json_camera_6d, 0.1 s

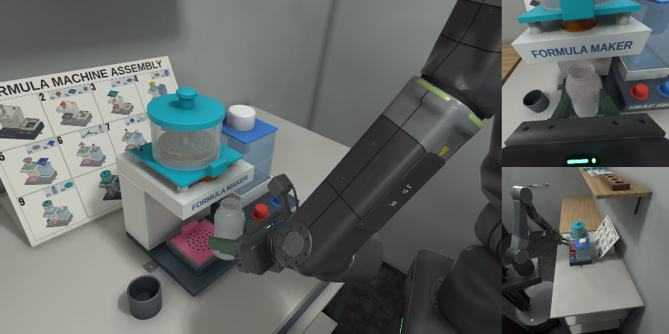R -39 116 591, -69 6 72, 66 -35 66, 49. Base. Camera 516, 9 -84 -54
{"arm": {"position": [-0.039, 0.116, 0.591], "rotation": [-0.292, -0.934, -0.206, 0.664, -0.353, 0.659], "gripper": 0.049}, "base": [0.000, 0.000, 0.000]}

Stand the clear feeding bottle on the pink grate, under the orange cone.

{"arm": {"position": [-0.069, 0.114, 0.620], "rotation": [-0.293, -0.934, -0.207, 0.661, -0.354, 0.662], "gripper": 0.044}, "base": [0.000, 0.000, 0.000]}
